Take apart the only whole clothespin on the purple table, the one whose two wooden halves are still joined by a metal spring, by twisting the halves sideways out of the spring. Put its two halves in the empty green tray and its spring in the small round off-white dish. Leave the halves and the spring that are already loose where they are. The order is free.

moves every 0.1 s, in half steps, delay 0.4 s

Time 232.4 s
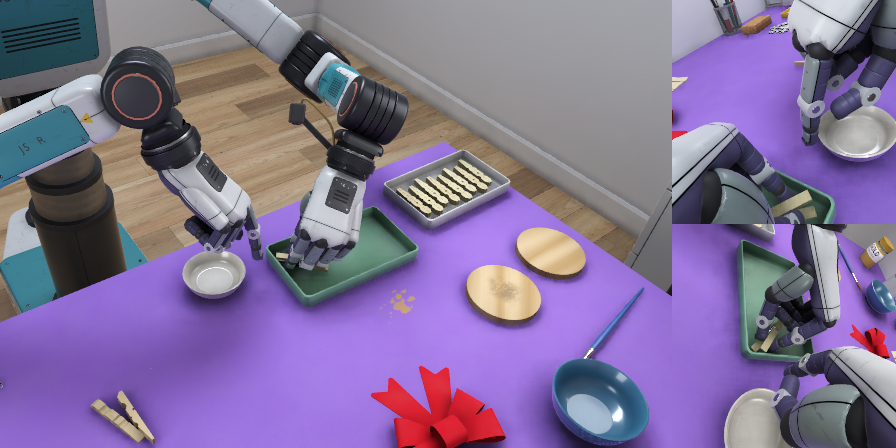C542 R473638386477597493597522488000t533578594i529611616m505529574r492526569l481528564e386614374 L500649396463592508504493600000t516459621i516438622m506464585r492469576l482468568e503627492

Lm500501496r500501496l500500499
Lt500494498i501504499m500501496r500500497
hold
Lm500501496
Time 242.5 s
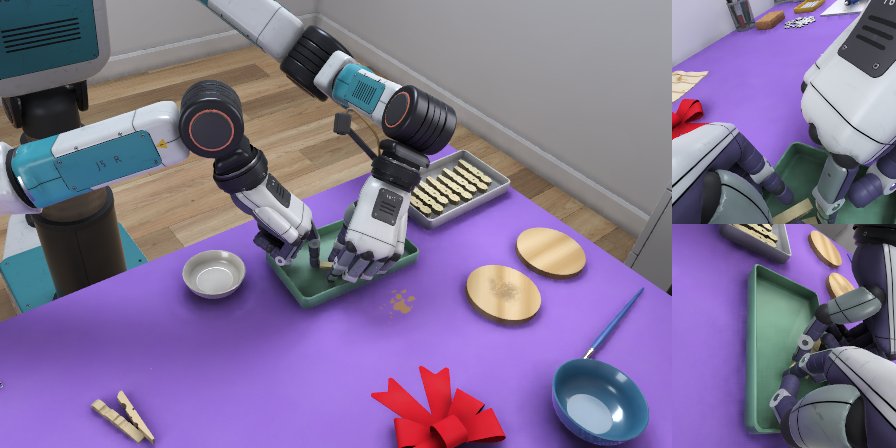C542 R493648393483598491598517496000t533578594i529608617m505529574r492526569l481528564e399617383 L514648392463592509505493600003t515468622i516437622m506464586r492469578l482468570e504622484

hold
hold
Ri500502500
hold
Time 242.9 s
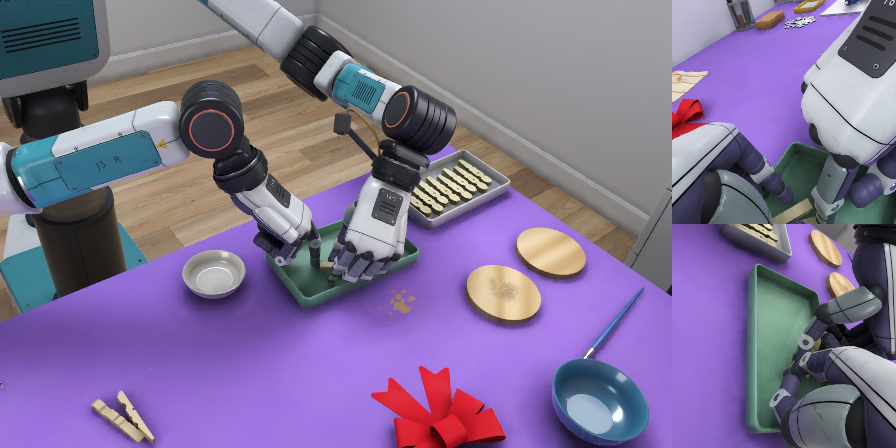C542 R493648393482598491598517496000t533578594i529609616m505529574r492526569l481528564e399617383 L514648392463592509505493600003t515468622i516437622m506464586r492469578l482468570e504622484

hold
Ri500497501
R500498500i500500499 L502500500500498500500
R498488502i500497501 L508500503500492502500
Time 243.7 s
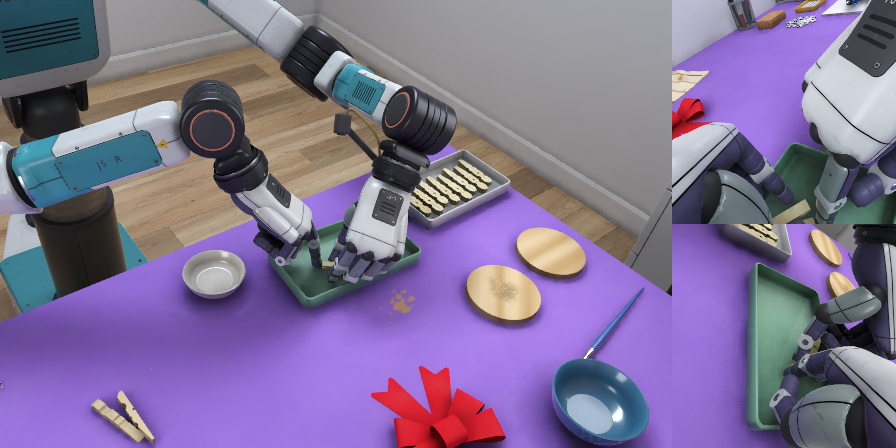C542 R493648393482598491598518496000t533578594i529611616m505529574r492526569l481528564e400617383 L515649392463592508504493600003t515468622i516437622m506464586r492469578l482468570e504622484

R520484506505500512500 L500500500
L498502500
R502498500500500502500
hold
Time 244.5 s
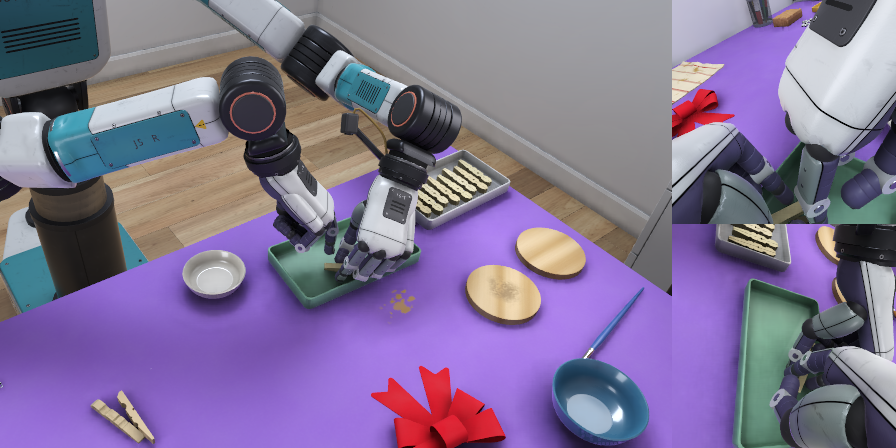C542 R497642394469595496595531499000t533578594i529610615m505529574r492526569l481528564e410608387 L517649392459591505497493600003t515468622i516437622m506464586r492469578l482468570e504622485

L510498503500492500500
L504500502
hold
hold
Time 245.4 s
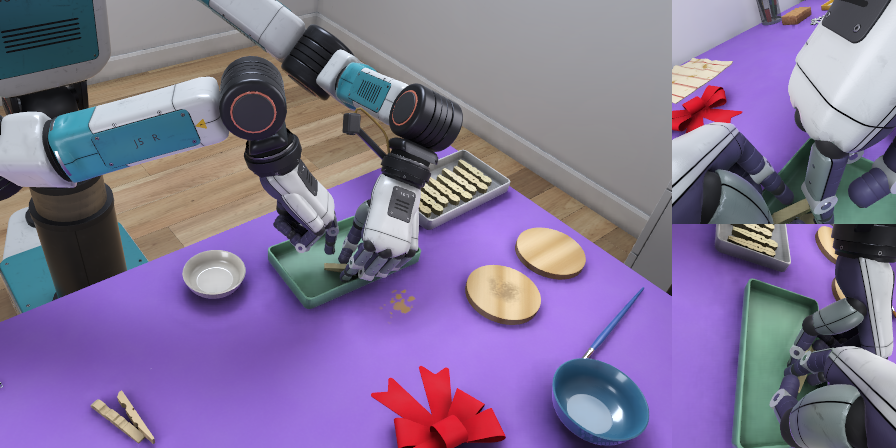C542 R497642394469595496595531499000t533578594i529610615m505529574r492526569l481528564e410608387 L518649392459591504493493600003t515468622i516437622m506464586r492469578l482468570e504622486

Lt501486495i501511497m501501497r500501497l501501498
Lt503476489i504521493m501502496r500501496l501501496
Lt502483493i503517495m501502496r500501496l502501496
Li502517495m500502496r500501496l502500496
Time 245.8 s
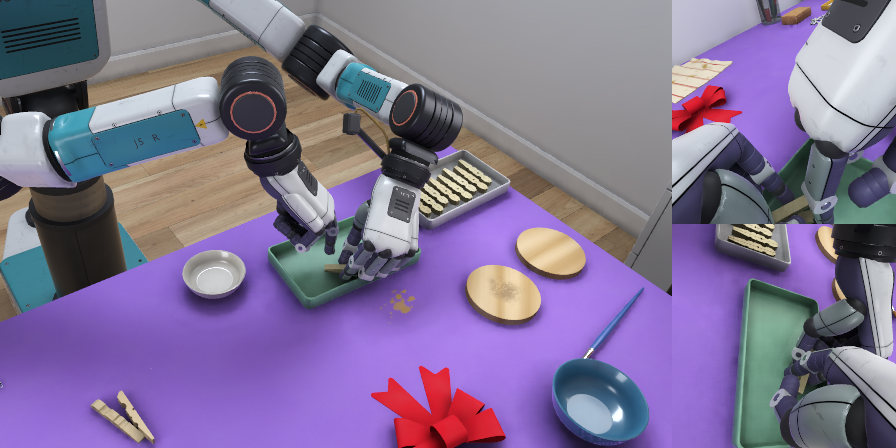C542 R497642394469595496595531499000t533578594i529610615m505529574r492526569l481528564e410608387 L518649392459591504493493600000t515464622i516439622m506464587r492469578l482468570e504622486

Lt502484492m500502496r500501496l502500496
Lm500502496r500501496l501501496
Lt502486494i501511497m500501496r500501496l501501496
Lt502489496i500507498m500501496r500501496l500501496
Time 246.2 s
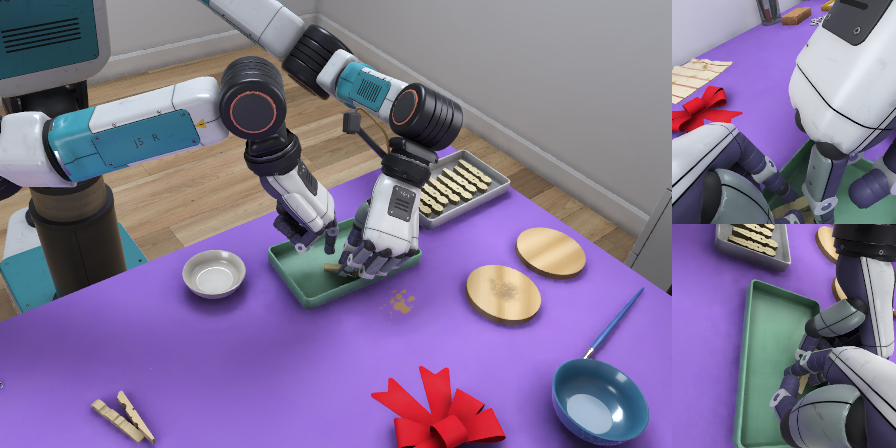C542 R497642394469595496595531499000t533578594i529610615m505529574r492526569l481528564e410608387 L518648392459591504493493600000t516460621i519441622m507465584r492469575l483469567e504622486

R500500502500500498500 L500502502500506500500t502491497i500504499m500501496r500501496
L500502504500512500500t501494498i499501500m500501496r500501496l500500498
R502500502498500498500 L499502506500516500500t501496499i500499500m500501496r500500496l500499499
R504500502498500496500 L501502506500516500500t501498499m500500497r500499498l500499501
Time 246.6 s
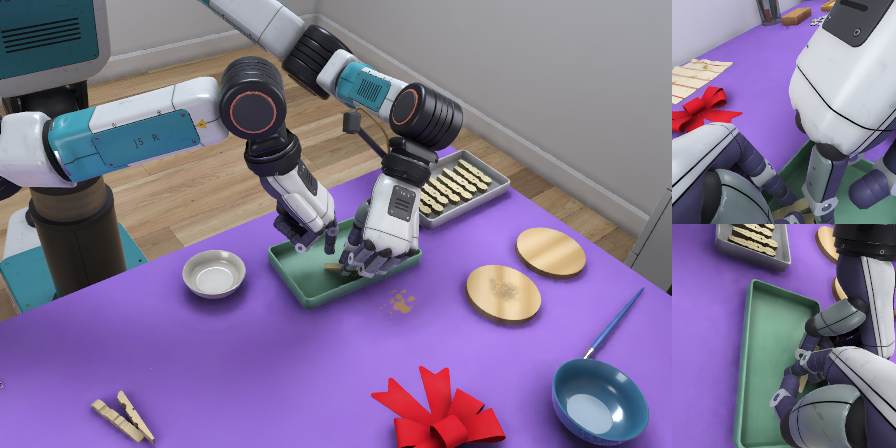C542 R497642394469595496595531499000t533578594i529610615m505529574r492526569l481528564e410608387 L518648392459591504493493600000t515461621i517442622m507467579r492471571l484470561e504622486

L501502506500516500500t501496499i501504499m500500499
R500500502500500498500 L499502506500516500500t500493498i501509498m500500499r500499498l501500501
R500500502 Lt500490496i501513496m500500498r500500497l501500500
L500500502t501485494i503518495r500500496l501500499
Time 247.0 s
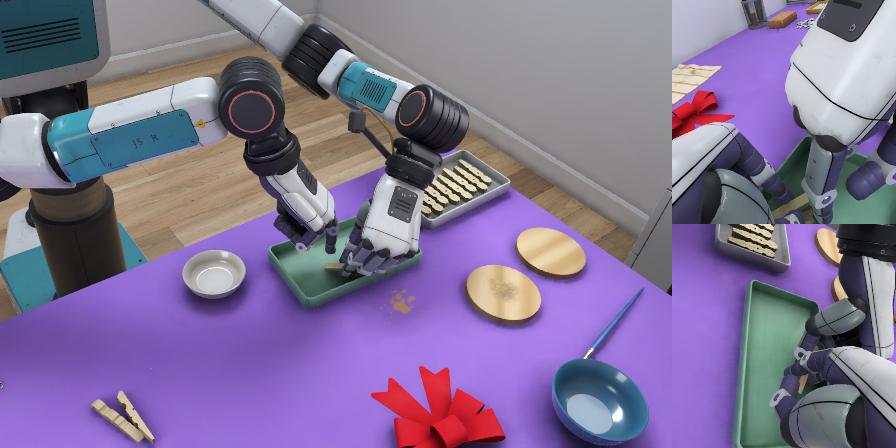C542 R498642395471596495596529498000t533578594i529610615m505529574r492526569l481528564e410608387 L518648393460591507502493600000t516460621i516439622m507468574r492472567l483469558e504621485

Lt501487494i503515495m500500498
Li502514496m500500498
Lt500491496i500507498
R501504494502500504500 Lt500494498i499502500
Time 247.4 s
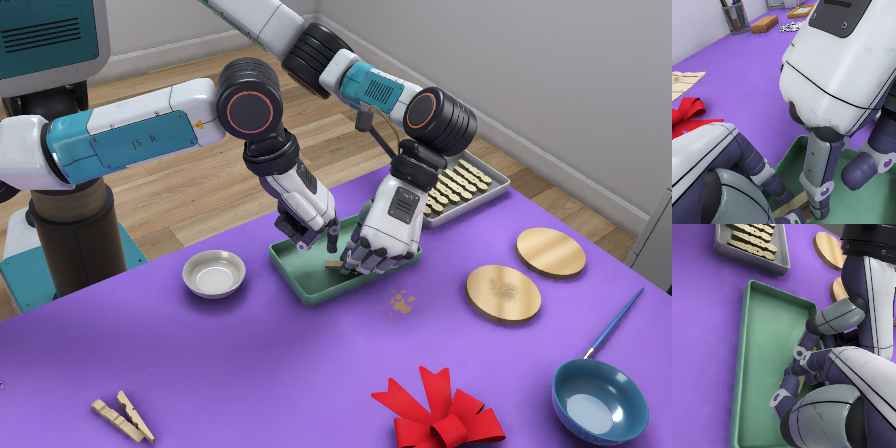C542 R498642395472596495596528498000t533578594i529610615m505529574r492526569l481528564e409609387 L519648394460591510511494599000t516460621i516440622m507468572r492471566l483469558e504620482

R499510488505500509500 Lt500497499i500499500
R501510490505500509500 Lt500498499i500499500m500500503r499500500l500500503
R503508494 Lt500498499i500502499m500500504r499500501l500500504
R502508498502500502500i500499501 Lt500493498i501508498m500500504r499500502
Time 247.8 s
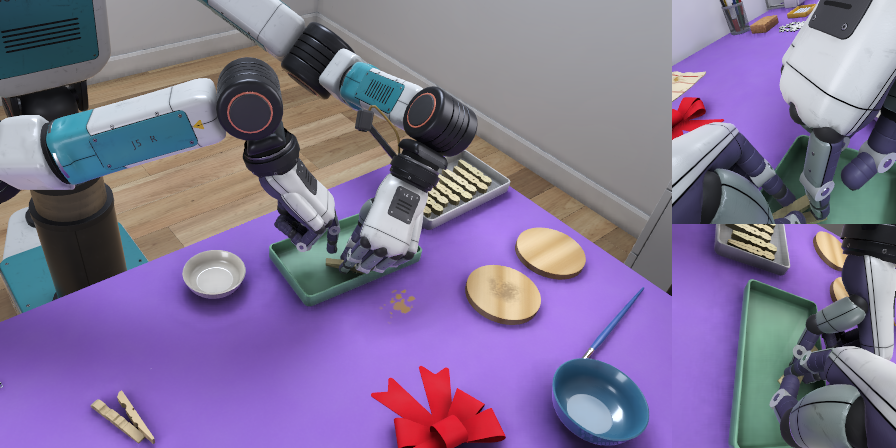C542 R498642395472596496596528499000t533578594i529610615m505529574r492526569l481528564e409609387 L519648394460591510511494599000t516461621i516441622m507467570r492471565l483469557e504620482

R500508500 Lt501484493i503519494
R500506500500500502500 Lt503473486i505530488r500500498l501500501
R498510500498500504500i499500500 Lt504471483i506530487m500500498r500500497l501500499
R496514500497500506500e502492498 Lt504470483m500500497r500500496
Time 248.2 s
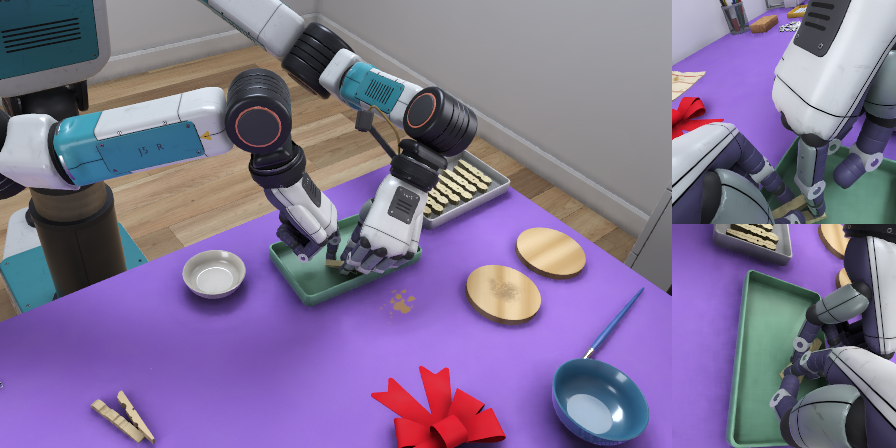C542 R498644393467595498595533499000t533578594i529610615m505529574r492526569l481528564e411608388 L519648394460591510511493599000t516460621i516438622m507467573r492471566l483469558e504620482

R496518498e503488494 Lt503474486i504526489m500500497l501500498
R494524497499502510500e504490500 Lt502480491i504520493m500500497r500500496
R494528497499502512500e508492505 Lt501484493i502515495
Lt501488495i498512496
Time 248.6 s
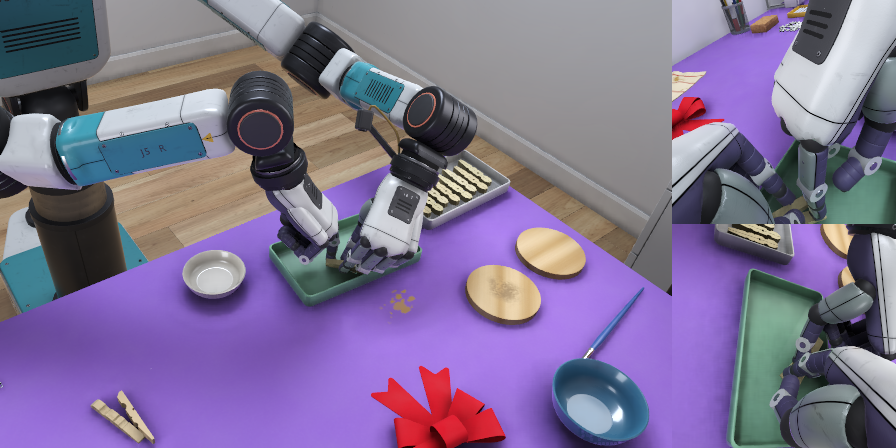C542 R498645393467594498594533500000t533578594i529610616m505529574r492526569l481528564e412608389 L519648394460591510511493599000t516459621i516441622m507467574r492471567l483469559e504620482

R492530495 Lt501491497i493510497
Lt502493498i499507498
Ri499501500
Lt502496498i500504499
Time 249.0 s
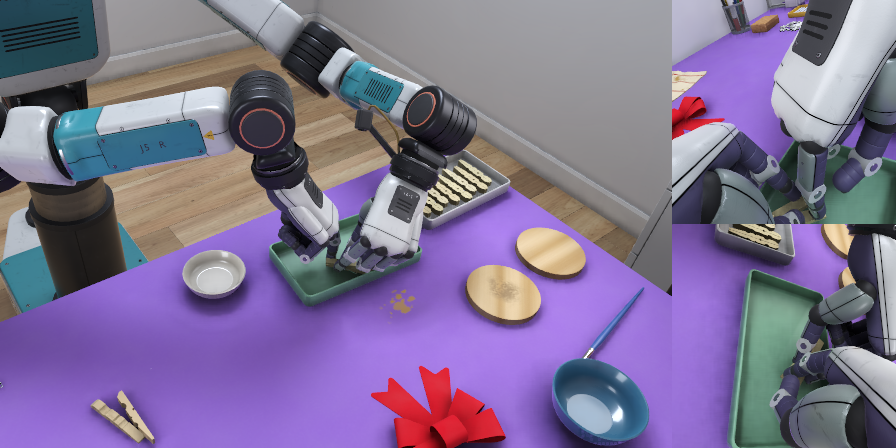C542 R499645393467594498594533500000t533578594i529610616m505529574r492526569l481528564e412605388 L518648395460591510510494599000t516459621i521440622m507467570r492471564l483469557e504620482

R494532497501502516500 Lt502497499i500502499m500500503r499499500l500500503
R494536497503502516500e515494511 Lt502498500i500501500m500500505r499499502l500500505
R492540495504502518500e513490509 Lt502495499i501506499m500499505r499499503
R490542495504502520500e515492511 Lt501487495i502515496m500499504r500500502l501500504
R490546495504502520500i500502499e517496514 L502504496t503477488i505525491m500500501r500500499l501500502
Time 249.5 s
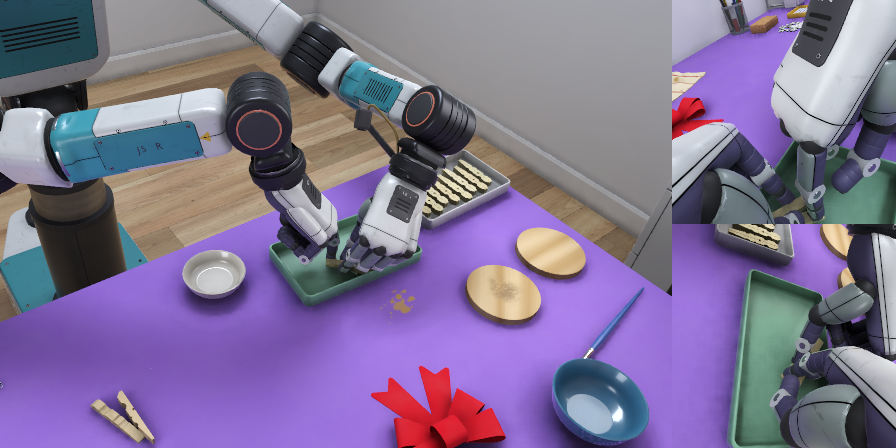C542 R498645393468595498595532500000t533578594i529610616m505529574r492526569l481528564e411605387 L518648394460591510511494599000t515460621i516440622m507467570r492471564l483469556e504620482

R490550497504502520500e517498516 L503504494t502481490i504520493m500501498r500500496l501500499
R490550497502502522500i500502499e518500518 L503506492t501487494i502512496m500501496l501500498
R490550497500502522500e520502518 L503506490t500491497i501508498l501500498
Ri501502499 L501504488t499493497i499506498m500500497r500500496l501499498
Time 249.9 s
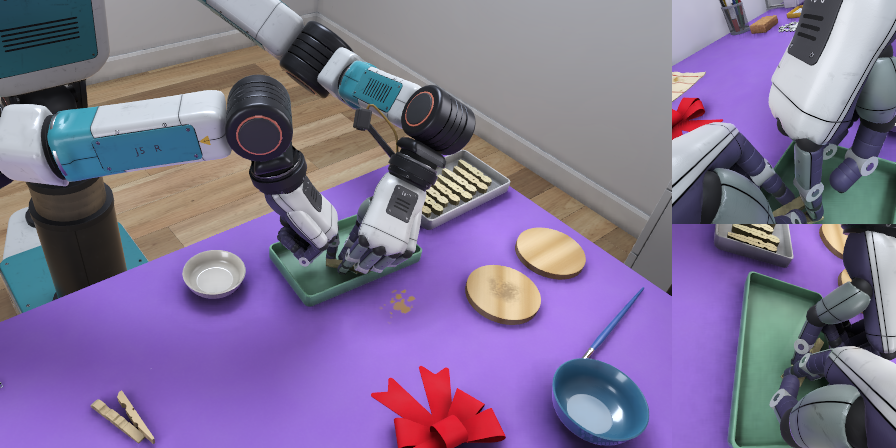C542 R498645393467594502595533501000t533578594i528610616m505529574r492526569l481528564e411603386 L518648395461591510511494599000t517460622i516440622m507467575r492470568l483469560e504620482

L501506488t499489496i500508498m500500498
Lt499490496i500504499
Ri500501500 Lt499491497i500501500
Lt499493497i500499500m500500501r499500500l501500502
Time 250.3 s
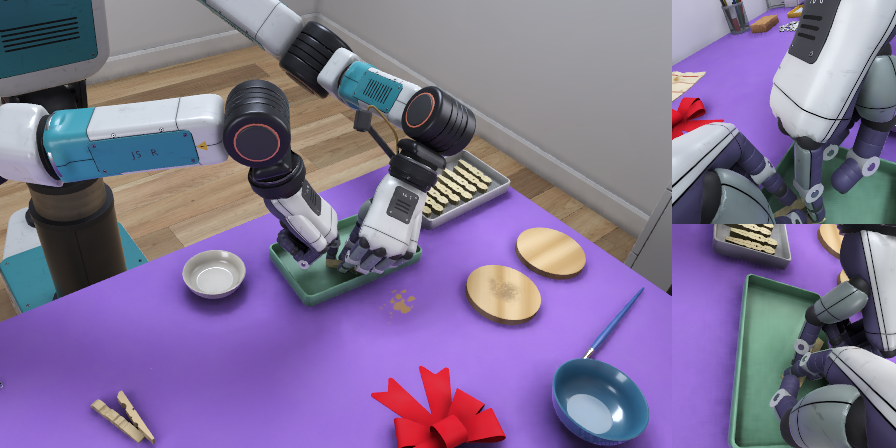C542 R498645393468595505595532502000t533578594i528610616m505529574r492526569l481528564e411603386 L518648394461591510511493599000t517461622i517441622m507468572r492471566l483470558e504620481

Ri499501500 Lt499494498i500498500m500500503r499500502l501500504
L501508492502502500500t499495499i500497501m500499506r500500504l500500506
Ri499502500 L501508490504502500500t498496499m500499507r500500505l500500507
L503508490508500501500t498499500i500501500m499496511r500498507l500499508
L503510488510500501500r499499506l500499505
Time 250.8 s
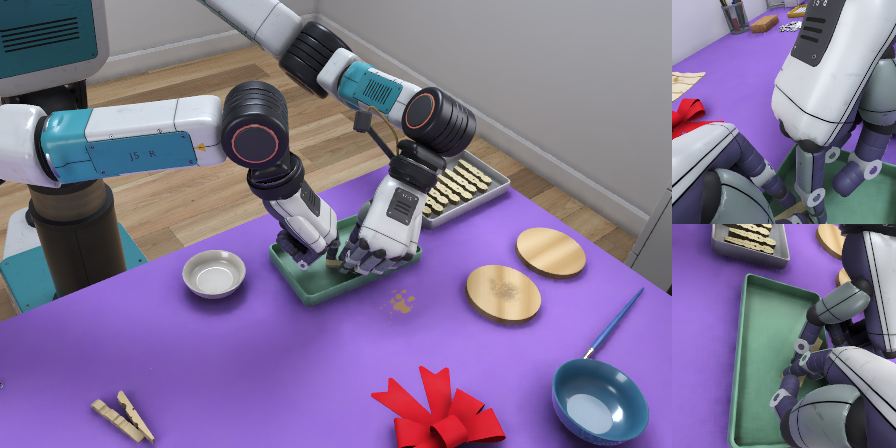C542 R498645393469595506595531501000t533578594i529610616m505529574r492526569l481528564e410603385 L518648393461591510511493599000t517464622i516442621m507468571r492471564l483469557e504619481

L503510486510500501500t498496499m500497508r499498505
Ri499502499 L503508488512500501500t498494498m500499504l500499502
Ri499503499 L503508488510500501500t498491497r500499503l500499502
Ri499502499 L503508490506500501500t498490497l500499502
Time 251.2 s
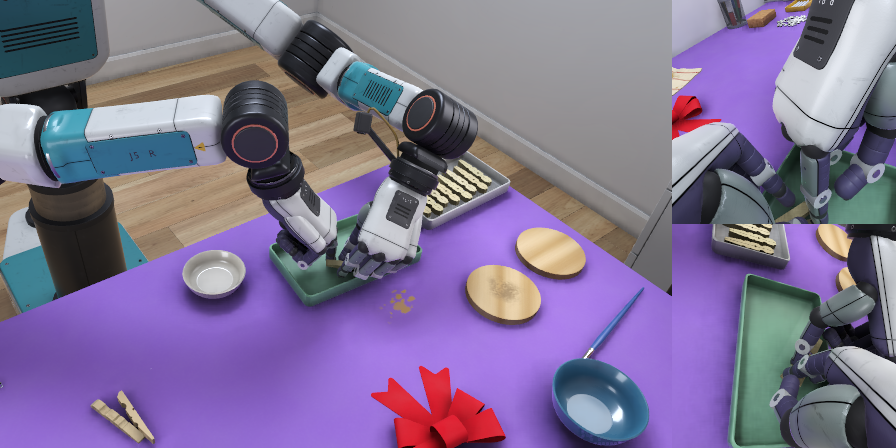C542 R498645393469595506595531501000t533578594i529610616m505529574r492526569l481528564e410603385 L518648393461591515511489599000t516467623i516441622m506465581r492470573l482469565e504618479

Ri499503498 Lt497488496l500500502
Lt497486496l500500503
Ri499504498 Lt498485495
Ri499502498 Lt498489497i500501500
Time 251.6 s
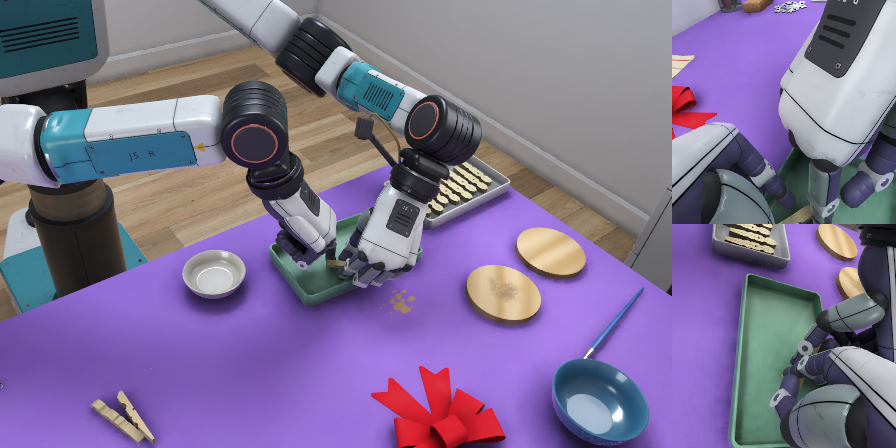C542 R498645393468595506595532502000t533578594i529610616m505529574r492526569l481528564e410603385 L518648391460589521511482598002t516470624i516442621m506464586r491468576l482468567e503615474

Ri499502499 L507508493t499493498i500504499
L509508493t500494498i501505499
Ri499504499 Lt499494498
Lt499488496i501504499r500501499
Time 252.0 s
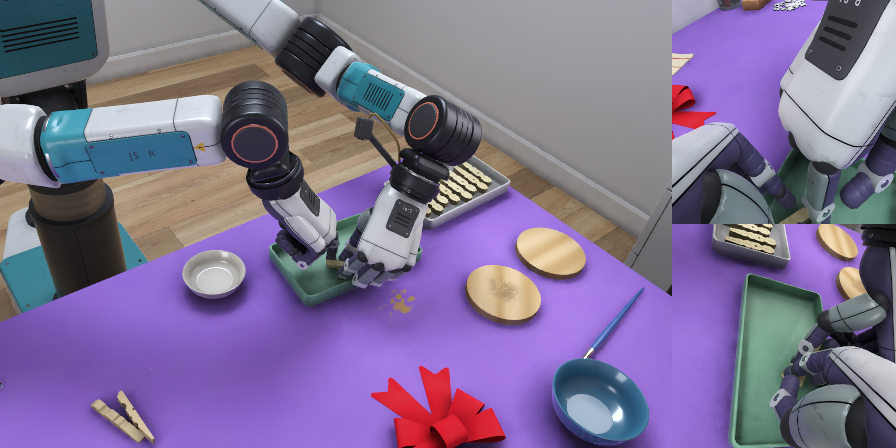C542 R498645393468595506595532502000t533578594i529611616m505529574r492526569l481528564e410603385 L518648392460589522512481597002t515470624i516442621m506464586r491468578l482468570e503615473

Ri499503499 Lt500477492i502513495m500502496r500501496l501501498
R492548499i499502499 Lt501467486i504521490l501501496
Lt502465483i504522488m500502496r500501496l502501496
Ri499501500 L505506492t502465483m500502496r500501496l502501496
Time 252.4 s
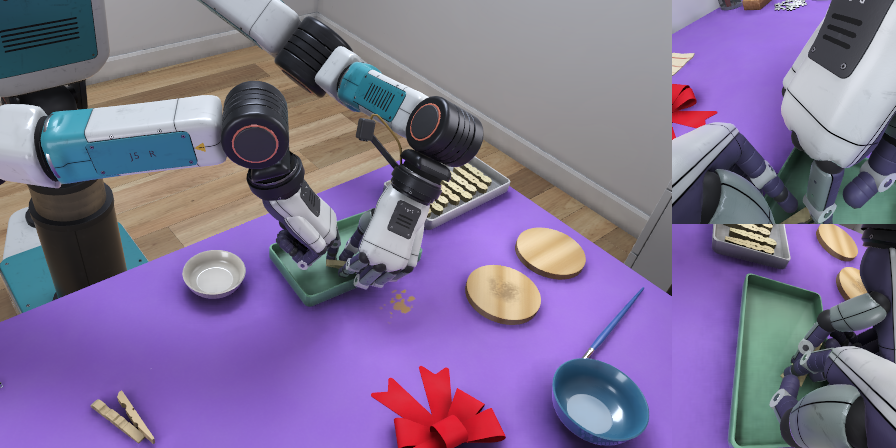C542 R498645393468595506595532502000t533578594i529610615m505529574r492526569l481528564e410603385 L518649391460589522512481598001t517471624i517447620m506464586r491468578l482468570e503614473

Ri499503499 Li504519489m501502496r500501496l501500496
Li504518490m501501496r500501496l501501496
Ri499501500 Lm500501496r500501496l501501496
Lm500501496r500501496l501500496
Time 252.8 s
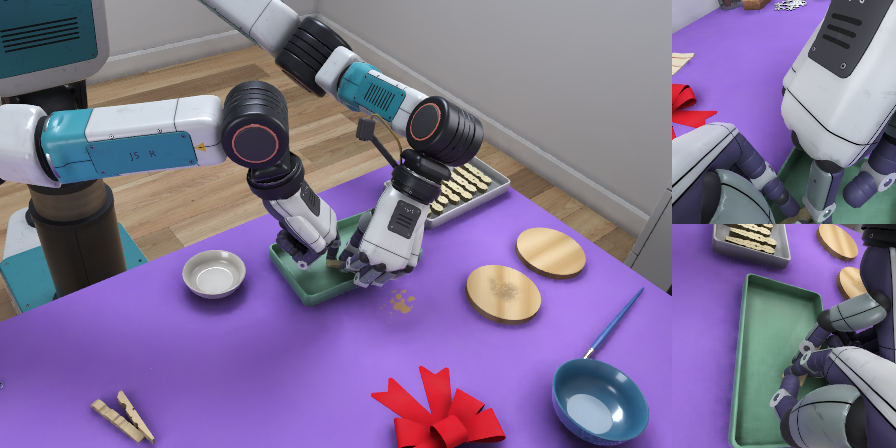C542 R498645393468595506595532502000t533578594i529610615m505529574r492526569l481528564e410603385 L518649391460589522512481598000t518469623i518452619m506466582r491469575l483469566e503614473

Lt501472488i502512494l500500498
L502506498t500489497i501505498m500500501r500499500l500500501
L500500504500498498500t500501500i500499500m500499503r500499502
L497500506494492495500l500500502
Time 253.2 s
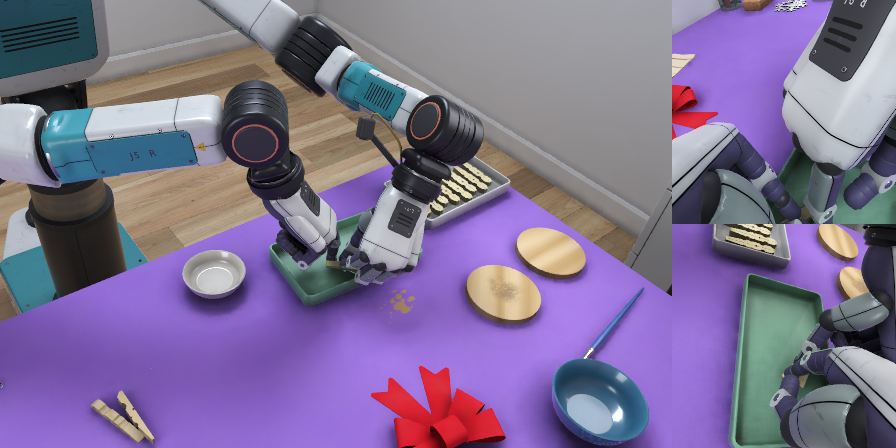C542 R498645393468595506595532502000t533578594i529610615m505529574r492526569l481528564e410603385 L518648391460589522511481598000t518469623i519456617m507467577r492471571l484470561e503614473

L497500506487486489500
Ri499502500 L499502508485482487500t501502500i499500500
L499504510485482487500t500503500i499499501l500500501
L499506508491490493500t500506499i499493502m500499502r500500502l500500503
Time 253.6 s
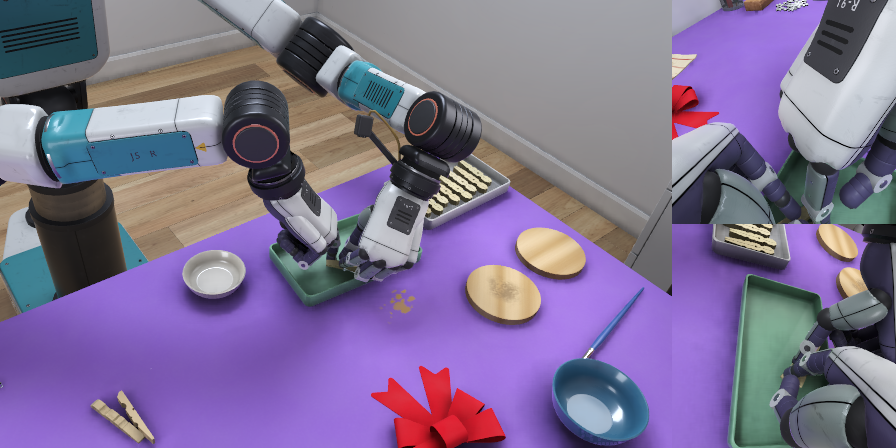C542 R498645393468595506595532502000t533578594i529610616m505529574r492526569l481528564e410603385 L518648392461590521511481598000t517469623i519455618m507468577r492470570l484470560e504615474

Ri499503499 L502512502t499505499i498485504m500498505r500499503l499499504
Ri499501499 L502514498500500500500t498501499i497483503m500498506r500500504l500499504
Ri499501499 L502516498t498498500i497482504m500498505r500499503
Ri499502499 Lt499496500i497481503m500498504r499499503l500498506
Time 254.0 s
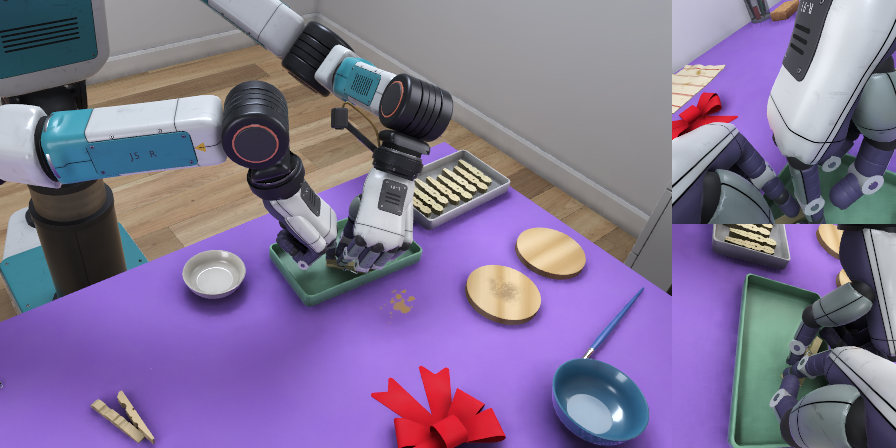C542 R498645393468595506595532502000t533578594i529610616m505529574r492526569l481528564e410603385 L517647393469595506496493600000t517471623i518450619m507467579r492470571l483470561e505621486

Ri499503498 Lt500495500i500498500
R504504498500500500500i499502499 L504504498t500496500i501505500r500500502
Ri499503498
Ri500502499 Lt500498500
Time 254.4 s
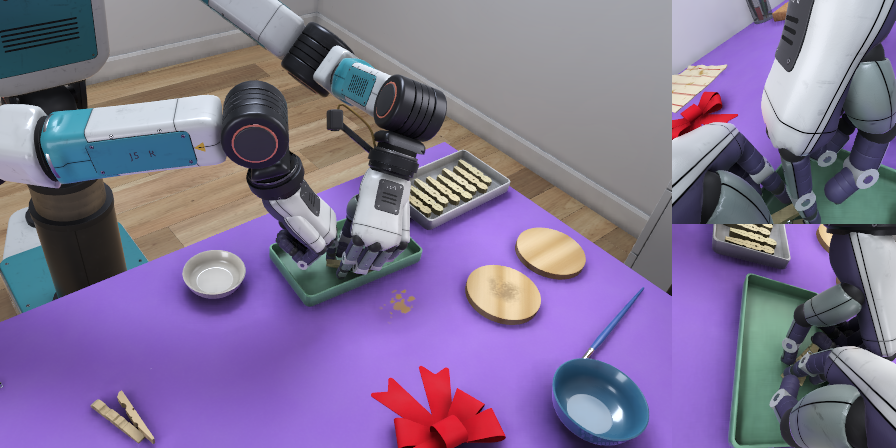C542 R498645393468595506595532502000t533578594i529610616m505529574r492526569l481528564e410603385 L517649394470595505496493600009t515473622i515433623m507465585r492469576l483469566e505623488

Ri500501499 Li500502499l500500501
Ri501501500 Lt501498499i500501500
R498502500i501500500 Lt501497499
R498494500
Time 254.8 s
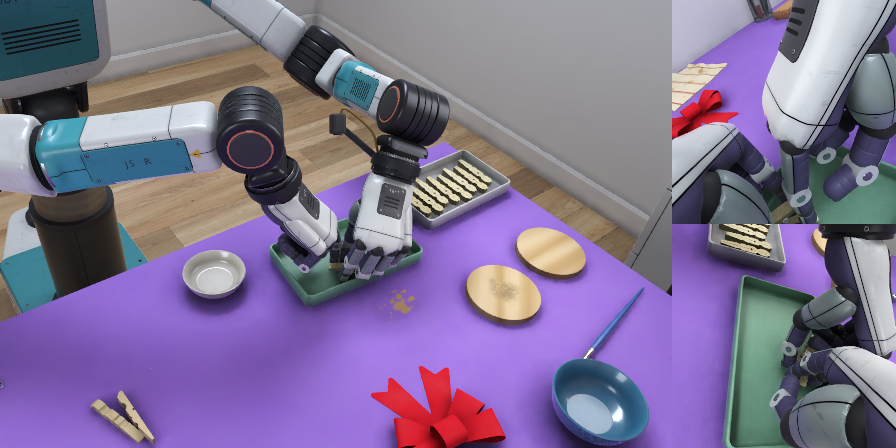C542 R499646392472596506596528502000t533578594i528611615m505529574r492526569l481528564e408604384 L518649393469595505496493600006t515470622i516435623m507464587r491469579l482468570e505623488

R500482500i501499500 Lt502497499
R500476502 L500500502500502500500
R499486508496500502500 L501500506500506500500t501500500
R499498510494500501500i500499501 L505500509500508500500
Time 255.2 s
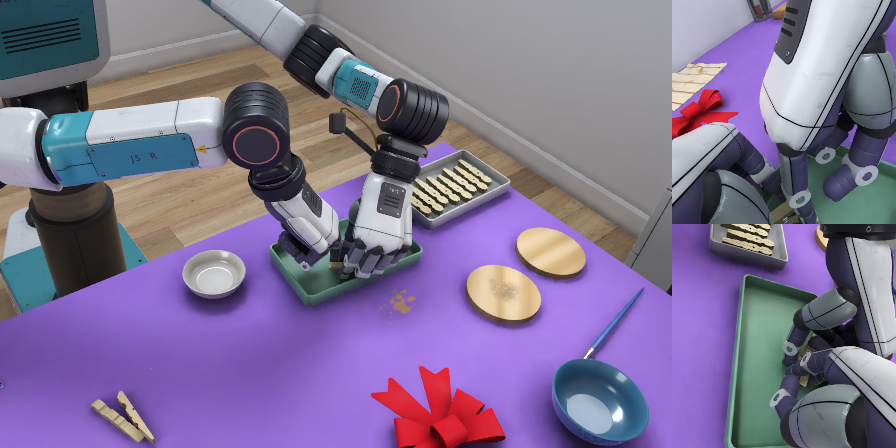C542 R499645393469595506595531502000t533578594i528612615m505529574r492526569l481528564e410603385 L518649394469595505496493600004t514469622i516437622m507464587r492469579l482468570e505623488

R501502510494500501500 L505500509500508500500
R501500510494500499500 L505500509500508500500
R501498512492500499500 L505500509500508500500
R499500510492500501500 L503498508500508500500
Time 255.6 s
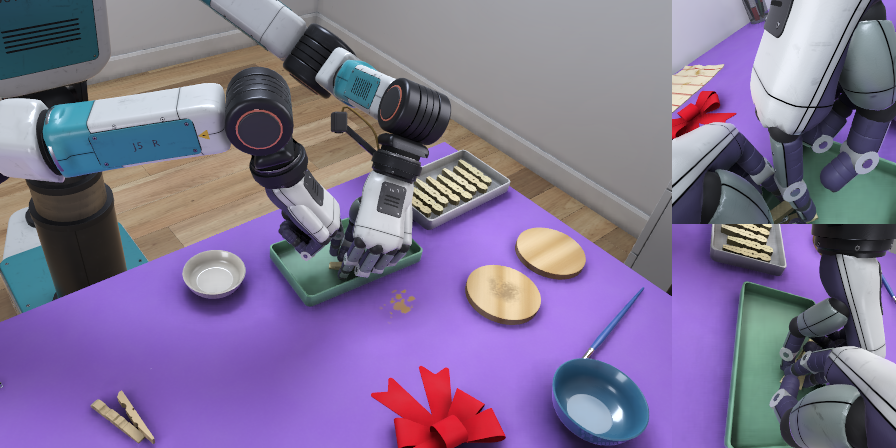C542 R499642393468595505595532501000t533578594i529611615m505529574r492526569l481528564e411601385 L518649394469595506498493600002t516467621i516437622m507464587r492469579l482468570e505623488

R499500510494500501500 L503498508502508500500
R501500510496498500500 L503500506502508500500
hold
hold
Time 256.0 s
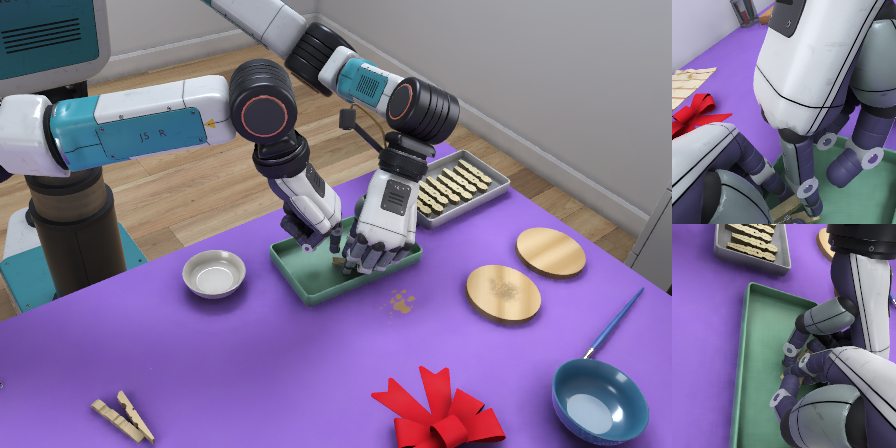C542 R499642395468595499595532499000t533578594i529610616m505529574r492526569l481528564e411601386 L519649396470595508505493600002t516467622i516437622m507464587r492469579l482468570e505622488

hold
R500504498 L502500498500496502500
R504510498 L504500496502492504500
R506512499 L504500496504490504500
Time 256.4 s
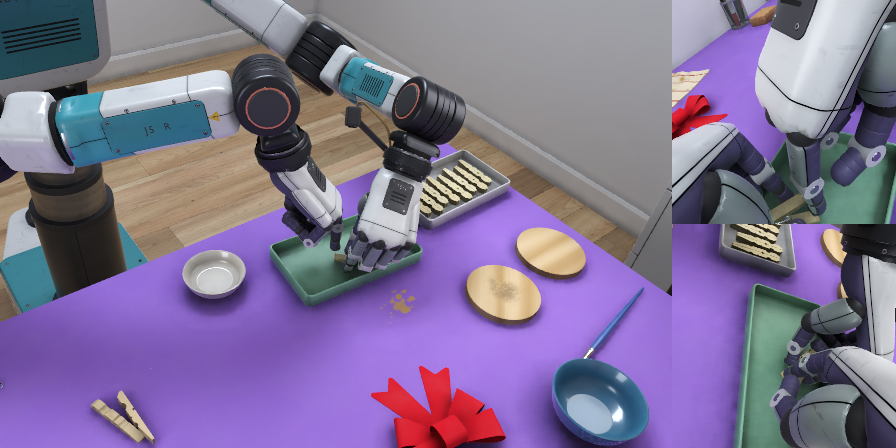C542 R499642397468595496595532499000t533578594i529610616m505529574r492526569l481528564e412600386 L520649397470595510509493599002t516467622i516437622m507464587r492469579l482468570e505621487

R504510500 L502500496502492504500
R502508500
R500508500 L500500500
R500508500
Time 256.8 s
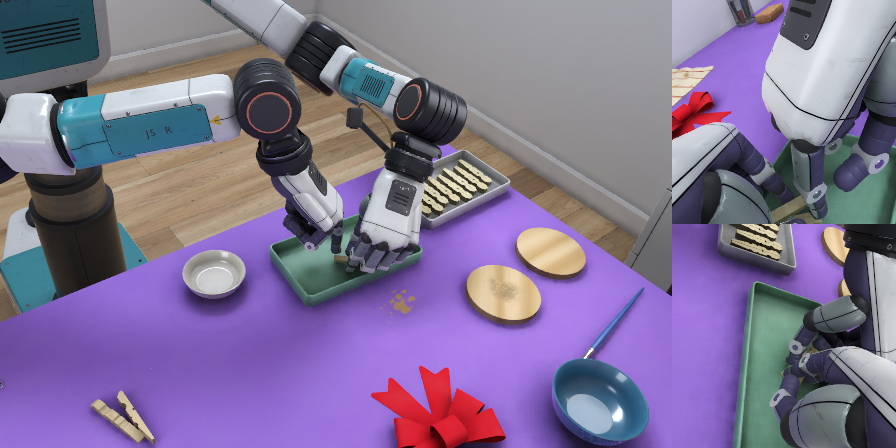C542 R500643397468595496595532499000t533578594i529610616m505529574r492526569l481528564e412601386 L520649396468594510506492600002t516467622i516437622m507463587r492469579l482468570e505621487

R498506500502502502500
R498510500
R498514500499500506500
R496518500e506494503
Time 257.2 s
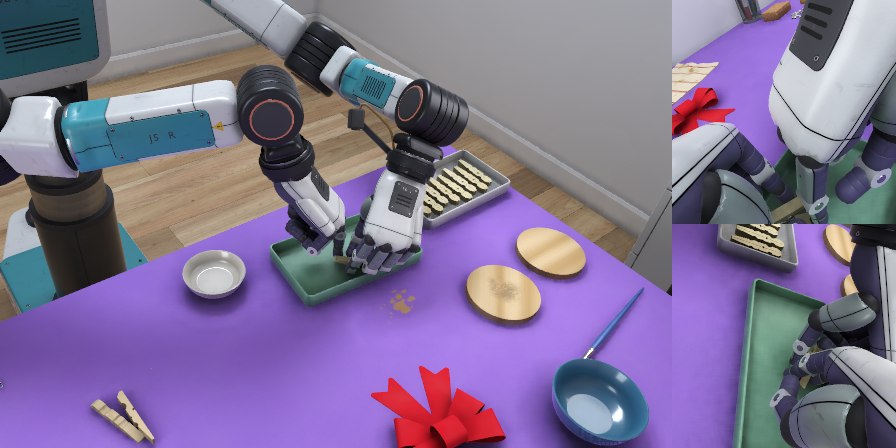C542 R501645396468595496595532499000t533578594i529610616m505529574r492526569l481528564e413601387 L521649396466594509503491600002t516467622i516437622m507463587r492469579l482468570e505621487

R494522499499500510500i501499500e506490503
R492526497499500512500e510492505
R492530499499500514500e509496509 Lt500501500
Re509500511 Lt500501500
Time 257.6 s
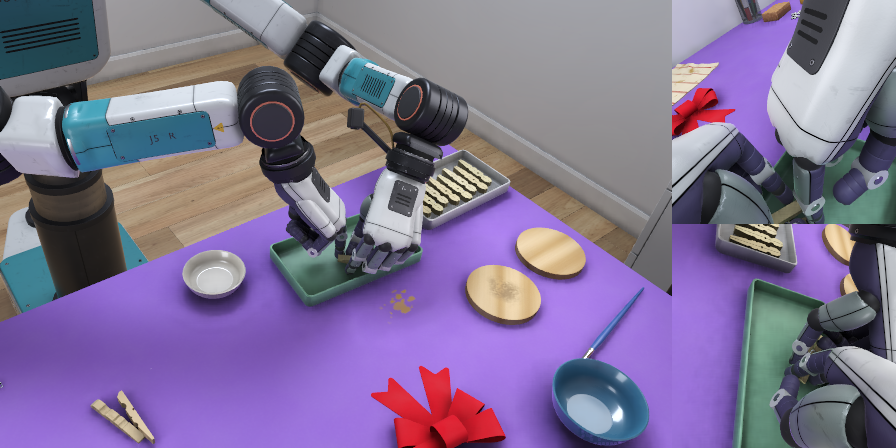C542 R501645397468595497595532499000t533578594i528612615m505529574r492526569l481528564e413602388 L520649396466594509503492600002t516467622i516437622m507464587r492469579l482468570e505621487

R492530497
hold
Ri500496502
hold
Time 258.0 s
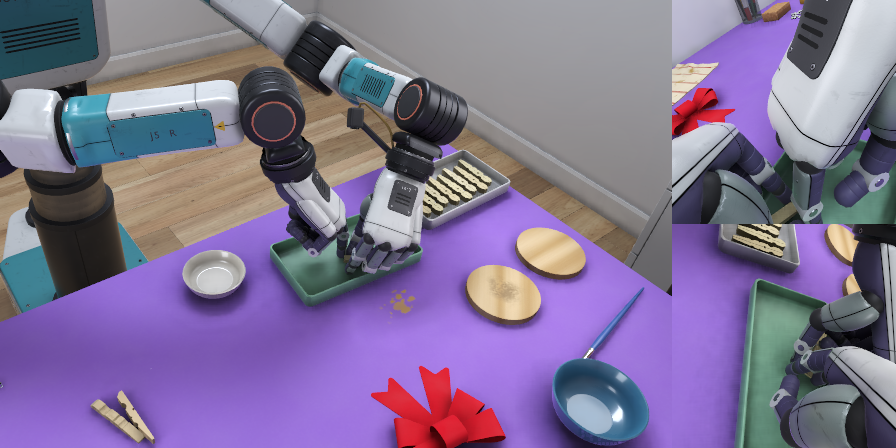C542 R501646397467594497595533499000t533578594i529614614m505529574r492526569l481528564e413599387 L520649396466594509503492600003t515468622i516437622m507464587r492469579l482468570e505621487

hold
Ri500495502
L504502498
Ri499494503
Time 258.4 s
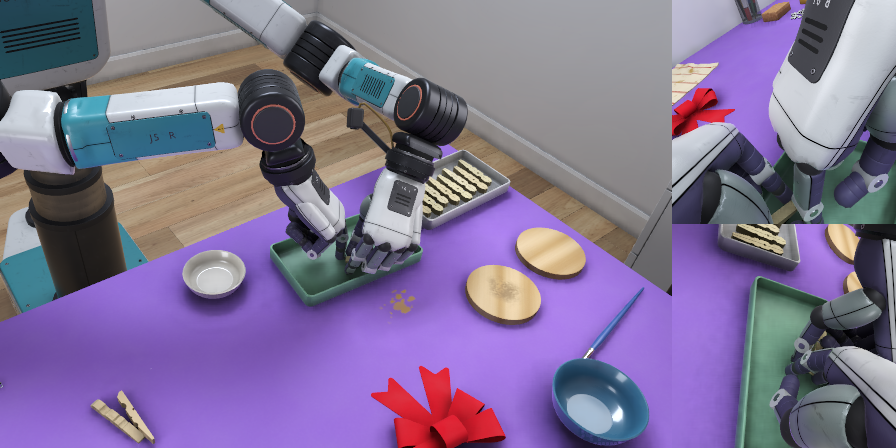C542 R501646397467594497594533499000t533578594i529613614m505529574r492526569l481528564e413599387 L520649396466594509503492600003t515468622i516437622m507463587r492469579l482468570e505621487

hold
hold
Ri499493503
hold
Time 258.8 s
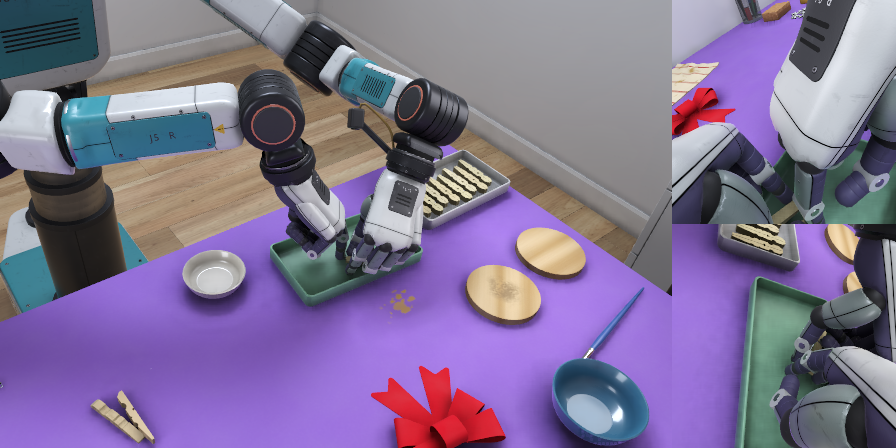C542 R501646397467594497595533499000t533578594i529613614m505529574r492526569l481528564e413599387 L521649396466594509503492600003t515468622i516437622m507464587r492469579l482468570e505621487

Ri499492503
hold
Ri499491503
hold
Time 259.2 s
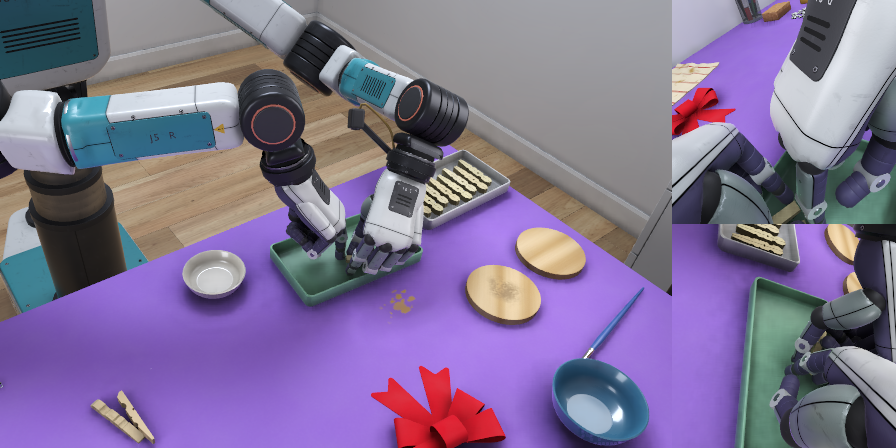C542 R501646397467594497595533499000t533578594i529612615m505529574r492526569l481528564e413599387 L521649396466594509503492600003t515468622i516437622m507464587r492469579l482468570e505621486

R494516499499500510500i499491504
R496506500499500506500
R494496499i500491504 L504498500500496498500t500499500
R492490499i500492503 L504496502498492496500
R496488498496492502500i500494502 L504496504497490494500
